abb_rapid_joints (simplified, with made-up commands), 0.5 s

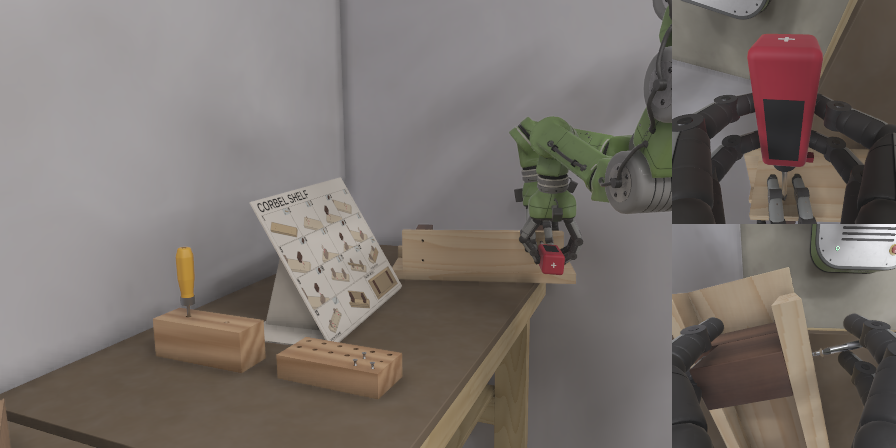R joints 24 -26 57 68 123 137 10, 362 -349 98, -16 -3 -99, -5 100 -2, 101, tips 18 -59 147, 18 58 147, -18 59 146, -18 -71 143. L joints -54 -2 25 83 144 119 30, 321 -171 104, 4 -18 -98, 97 26 -1, 34, tips 19 26 142, 18 -24 143, -18 -24 141, -18 27 143. Torso joints 822. Base. Camera 102 1188 420, 47 -87 -17, -88 -47 -4
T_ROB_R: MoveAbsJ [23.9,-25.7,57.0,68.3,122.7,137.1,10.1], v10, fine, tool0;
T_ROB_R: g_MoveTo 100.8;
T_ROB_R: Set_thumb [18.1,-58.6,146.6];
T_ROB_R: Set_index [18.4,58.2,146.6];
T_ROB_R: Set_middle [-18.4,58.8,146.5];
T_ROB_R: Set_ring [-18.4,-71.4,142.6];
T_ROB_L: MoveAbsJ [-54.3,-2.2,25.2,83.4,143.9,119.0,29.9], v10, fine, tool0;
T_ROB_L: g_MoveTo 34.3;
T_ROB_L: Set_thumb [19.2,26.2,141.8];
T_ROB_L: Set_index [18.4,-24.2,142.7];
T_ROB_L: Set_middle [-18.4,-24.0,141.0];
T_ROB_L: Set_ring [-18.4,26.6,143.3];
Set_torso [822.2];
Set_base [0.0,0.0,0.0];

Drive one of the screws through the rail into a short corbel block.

T_ROB_R: MoveAbsJ [22.7,-26.4,56.3,68.8,123.4,137.1,10.7], v20, fine, tool0;
T_ROB_R: g_MoveTo 101.0;
T_ROB_R: Set_thumb [18.1,-58.7,146.6];
T_ROB_R: Set_index [18.4,58.8,146.8];
T_ROB_R: Set_middle [-18.4,58.9,146.4];
T_ROB_R: Set_ring [-18.4,-16.9,144.4];
T_ROB_L: MoveAbsJ [-55.0,-0.2,24.9,81.9,143.7,118.2,30.4], v30, fine, tool0;
T_ROB_L: g_MoveTo 18.9;
T_ROB_L: Set_thumb [18.1,-24.7,108.0];
T_ROB_L: Set_index [18.4,36.9,86.9];
T_ROB_L: Set_middle [-18.4,36.4,91.3];
T_ROB_L: Set_ring [-18.4,-37.9,85.3];
